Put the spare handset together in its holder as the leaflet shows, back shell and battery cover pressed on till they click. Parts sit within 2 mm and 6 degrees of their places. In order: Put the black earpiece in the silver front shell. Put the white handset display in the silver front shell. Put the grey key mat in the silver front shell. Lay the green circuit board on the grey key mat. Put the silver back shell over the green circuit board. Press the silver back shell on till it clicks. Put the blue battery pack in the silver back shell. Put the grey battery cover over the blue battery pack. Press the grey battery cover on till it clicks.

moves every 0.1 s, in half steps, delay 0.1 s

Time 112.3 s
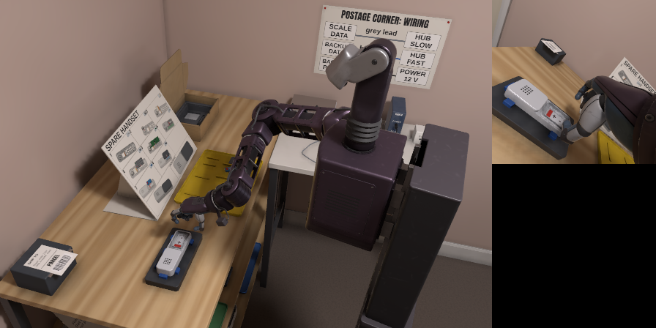C537 R466723474468595503407468516028t513511595i513567595m505537561r491534555l482533550e530663529

R520500612515488511500e580470562
R520502612517488504500t500492498i499509499m500500502r500500502l500500501
R520502611516490500500t499487499i498514501r500500502
R524502611518490498500
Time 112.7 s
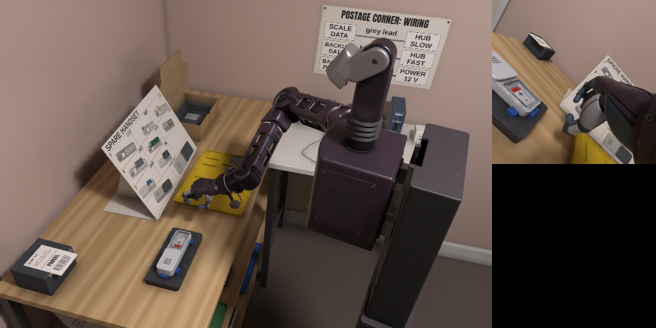C537 R470723499462592510408461504027t513512593i513567593m505537561r492534555l482533549e545658539

R526502611517490496500r500500501e570466534
R528504611517488496500t500498500e565466527
R529506608515490494500e561470522
R532508610515490492500
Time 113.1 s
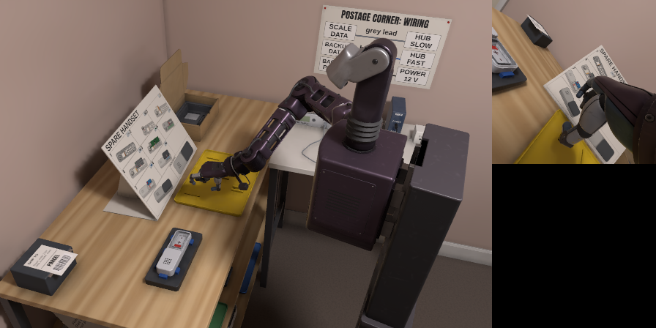C537 R476724521463591518407464492034t513507593i513571594m505537562r492534556l482533550e558652545

R536508609514490490500
R535508607512490489500
R537512606509488485500
R537516606504488483500
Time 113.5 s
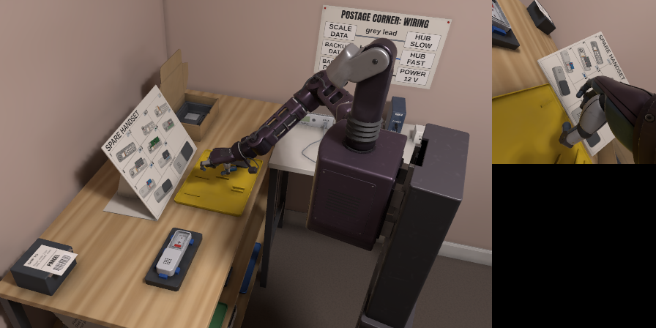C537 R482726540468592522406471484034t513507593i513571594m505537562r492534556l482533550e569649547

R537520604498488478500
R534524594491488473500
R529528581482490471500e476512496
R523528564478492470500e463524493
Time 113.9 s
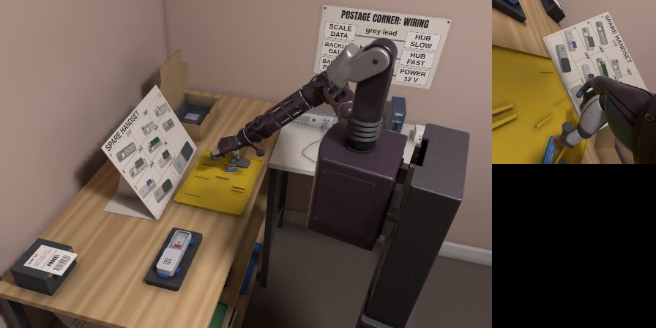C537 R490731560480597517404485476034t513507593i513571594m505537562r492534556l482533550e569649547

R521530550479494472500
R515526535482494478500
R510522522485496483500
R505520511491498490500
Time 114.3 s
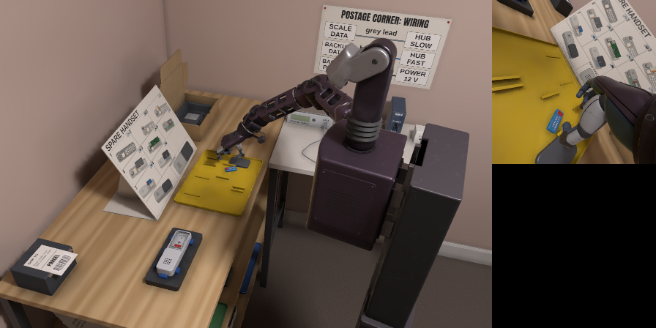C537 R494737569496600503404497473034t513507593i513571594m505537562r492534556l482533550e560655545

R503520503497500495500
R502514500
R501504498500500500500
hold
